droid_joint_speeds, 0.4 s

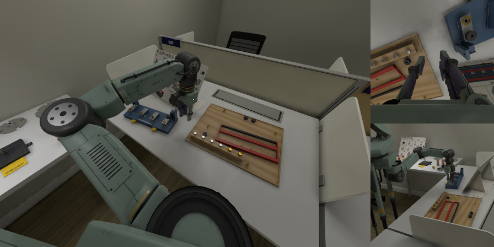R joints -70 103 79 111 -105 -96 -4, 665 102 117, 0 1 -100, 63 78 1, 34. Torso joints 565. Base. Head 12 48. Camera 233 16 543, 65 14 -74, 21 -98 0

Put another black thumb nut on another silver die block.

[0.30, -0.02, 0.11, 0.29, 0.04, 0.17, -0.53, 0.71, 0.004, 0.000, 0.000, 0.000, 0.00, 0.00]
